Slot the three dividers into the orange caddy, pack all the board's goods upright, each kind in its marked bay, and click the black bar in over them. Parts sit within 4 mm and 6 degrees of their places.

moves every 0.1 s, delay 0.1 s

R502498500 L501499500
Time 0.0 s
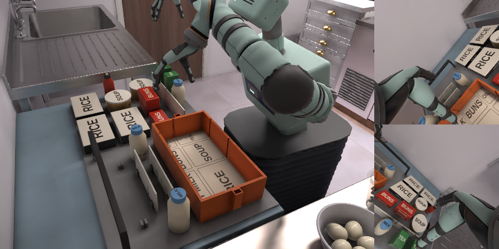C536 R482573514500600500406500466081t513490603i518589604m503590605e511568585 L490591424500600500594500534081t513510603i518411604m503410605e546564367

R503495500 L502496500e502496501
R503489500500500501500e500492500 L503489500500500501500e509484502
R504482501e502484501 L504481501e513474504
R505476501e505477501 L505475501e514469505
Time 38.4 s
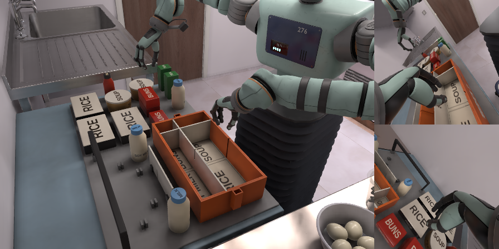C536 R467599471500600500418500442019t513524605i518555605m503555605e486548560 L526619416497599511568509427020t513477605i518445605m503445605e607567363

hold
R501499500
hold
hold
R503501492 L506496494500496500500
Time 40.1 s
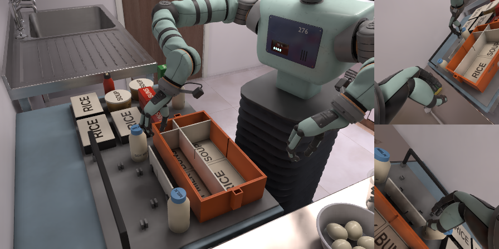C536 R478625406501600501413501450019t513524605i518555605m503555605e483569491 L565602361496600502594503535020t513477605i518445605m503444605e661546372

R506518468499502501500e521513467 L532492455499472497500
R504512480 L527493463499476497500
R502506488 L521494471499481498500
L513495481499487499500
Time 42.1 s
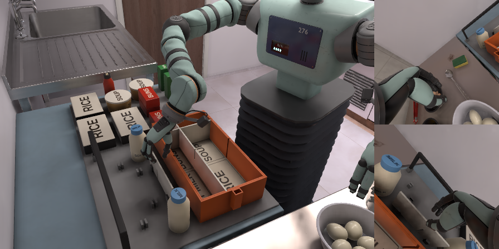C536 R480633395500600500412500452019t513524605i518555605m503555605e490574480 L578599340500600500570500571020t513477605i518445605m503444605e667545376

R500509502
R501512501
R501513501499500500500
R501513502
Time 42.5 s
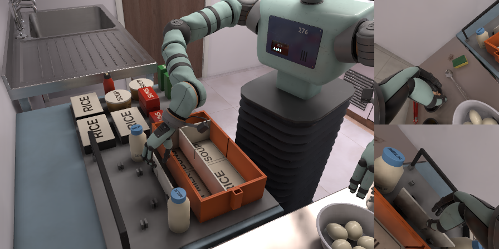C536 R480638395500600500412500452019t513524605i518555605m503555605e491578479 L578599340500600500570500571020t513477605i518445605m503444605e667545376

R500512502
R500509502
R500505502
hold
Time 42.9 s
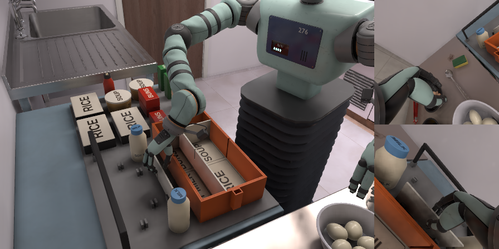C536 R480643395500600500412500452019t513524605i518555605m503555605e492580479 L578599340500600500570500571020t513477605i518445605m503445605e667545376

R501499501
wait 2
Rt500503500i500498500m500498500
Rt500505500i500496500m500496500
Rt500505500m500496500
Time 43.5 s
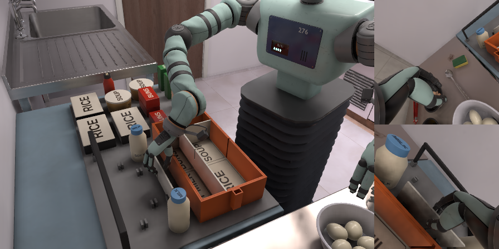C536 R480643395500600500412500452015t513526605i518554605m503554605e492580479 L578599340500600500570500571020t513477605i518445605m503445605e667545376

Rt500505500i500496500m500496500
Rt500505500i500496500m500496500
Rt500505500i500496500m500496500
Rt500505500i500496500m500495500
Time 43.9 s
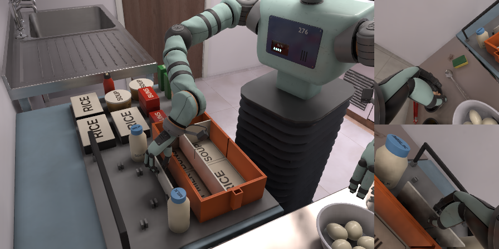C536 R480643395500600500412500452005t513532605i518549605m503549605e492580479 L578599340500600500570500571020t513477605i518445605m503444605e667545376

Rt500505500i500495500m500495500
R500498502t500501500i500495500m500495500
R500493502t501510496i499495498m501498499
R500487501t503529485i499484492m501493495
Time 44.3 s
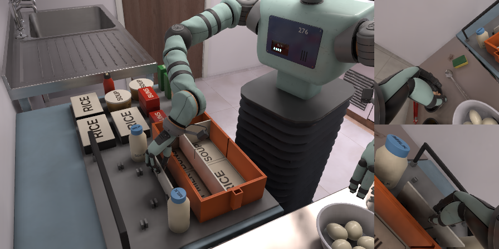C536 R480642395500600500412500452001t513532605i518546606m503545606e492580479 L578600340500600500570500571020t513477605i518445605m503445605e667545376

R500479501t507542470i498475483m501488491
R500472502t508542467i500472481m501485490
R500466502i502472481e497480500
R501462502t506540469
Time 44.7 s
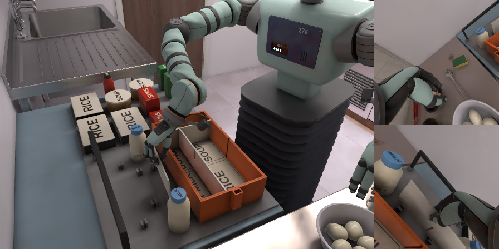C536 R480631395500600500412499452000t515537604i517547605m503545604e490573480 L578599340500600500570500571020t513477605i518445605m503444605e667545376

R503463503500497500500i499470481
R505466504500493500500
R508471507500487500500
R512478509499482500500
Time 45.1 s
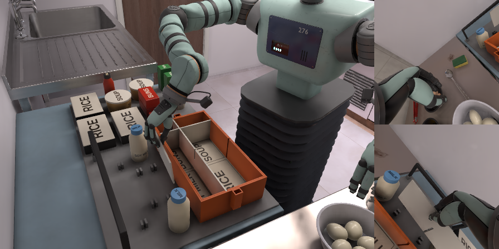C536 R482617396499600499418499442000t515537603i517547605m503545604e487566484 L578600340500600500570500571020t513477605i518445605m503444605e667545376

R516485511499477500500
R519491513499472501500
R520495514499469501500
R521498515499468500500
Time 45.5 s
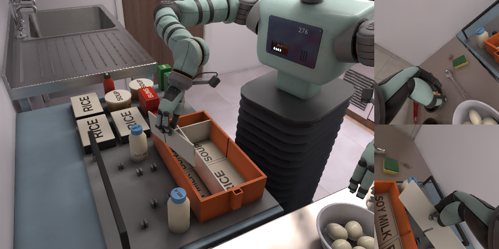C536 R490613401498600497448497415000t515537603i517547605m503545604e481566494 L578599340500600500570500571020t513477605i518445605m503444605e667545376

R521500514498468499500
R521501514498468499500t504539470i498470480m502486492
R522503514498468500500
R521505514499468500500
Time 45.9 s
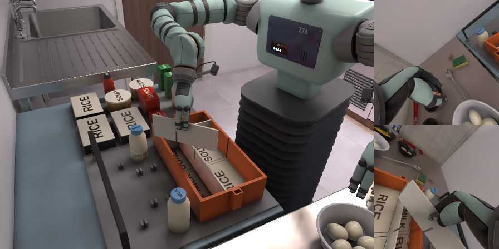C536 R500614407500600494494494400000t514537603i517547605m502545604e478570503 L578599340500600500570500571020t513477605i518445605m503444605e667545376

R520505514499469499500
R519506513498472499500
R516505511498476499500
R512504509499481499500
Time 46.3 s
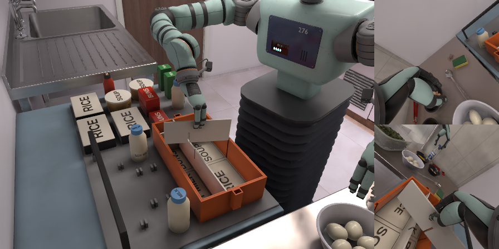C536 R508616411502600492535492407000t514537603i518547605m502545604e478575506 L578599340500600500570500571020t513477605i518445605m503444605e667545376

R509502506500487499500
R506501504500493499500
R502500502500497500500
R501499502500499500500
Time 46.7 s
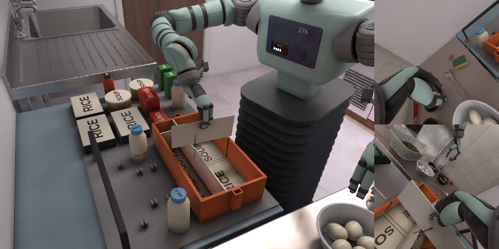C536 R510618413504600493547492412000t514537603i518547605m502545604e478578506 L578600340500600500570500571020t513477605i518445605m503444605e667545376

hold
hold
R499500502500499499500t503539471m502485491
R499501502499497499500
R500501502498495499500
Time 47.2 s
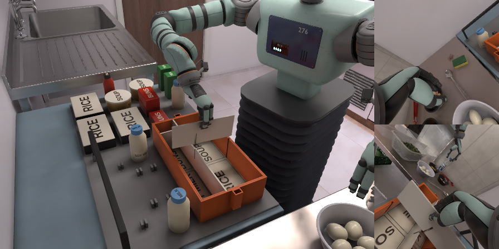C536 R510618413505600493549491413000t514537603i518547605m503545604e478579507 L578599340500600500570500571020t513477605i518445605m503444605e667545376

R500502503498494499500
R500502503499495499500
R500501502499497499500
hold
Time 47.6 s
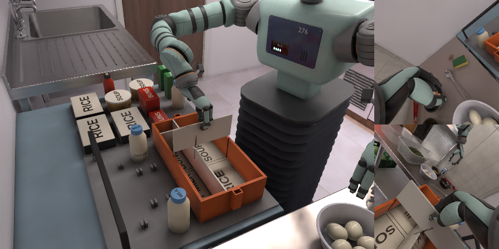C536 R510619413507599491555489417000t514537603i518547605m503545604e478581507 L578599340500600500570500571020t513477605i518445605m503444605e667545376

hold
hold
R499499501501501499500
R499500501501501498500
R499501501501501497500
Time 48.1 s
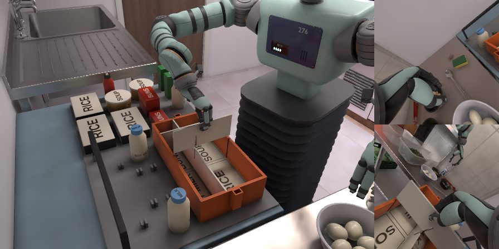C536 R510620413509599492555488417000t514537603i518547605m503545604e478581507 L578599340500600500570500571020t513477605i518445605m503444605e667545376

R499501501501501497500
R500501500
R501501500
hold
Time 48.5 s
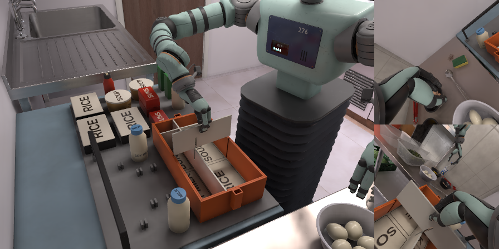C536 R510621413512599493553487416000t514537603i518547605m503546604e479583506 L578599340500600500570500571020t513477605i518445605m503444605e667545376

R499500503500501500500
R499500504
R499500504500501500500
R500500502
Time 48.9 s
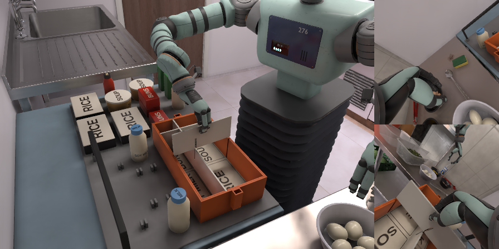C536 R510622413512599493553488416000t514537603i518547605m503546605e479583507 L578599340500600500570500571020t513477605i518445605m503444605e667545376

R501500500500499500500
hold
R501499500
R500499501t502538472
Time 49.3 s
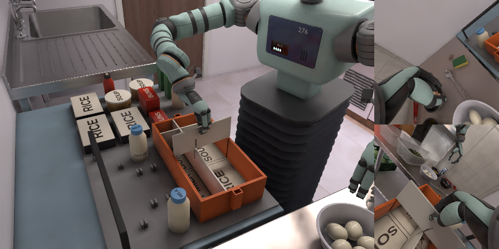C536 R510622413512599493553488416000t514537603i518547605m503546605e479583506 L578600340500600500570500571020t513477605i518445605m503444605e667545376

R500500502
R499500502
R498499502499500501500
R499499502
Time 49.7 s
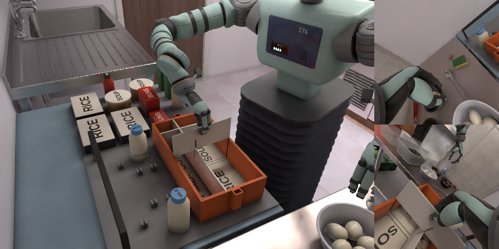C536 R509623413511599493553488416000t514537603i518547605m503546605e479583507 L578599340500600500570500571020t513477605i518445605m503445605e667545376

R501500501499500501500
R502500500
R502499500500500501500
R501499501499500502500
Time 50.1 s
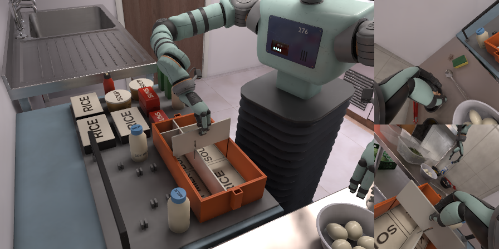C536 R510623413510599492553488416000t514537603i518547605m503546605e479584507 L578599340500600500570500571020t513477605i518445605m503444605e667545376

R500500503
R500500504499500501500
hold
R500499502500500501500
